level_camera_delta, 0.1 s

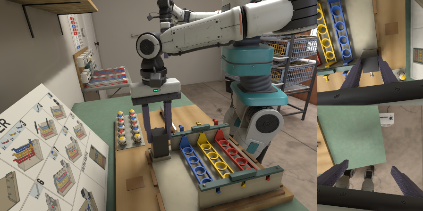R 39 150 1087, 0 100 0, 13 0 99, 128. L -21 300 471, 0 100 0, -98 0 -22, 45. Base. Camera 396, -3 39 92, 100 7 0

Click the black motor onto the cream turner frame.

R500500500 L500511500500500500490 B500500500
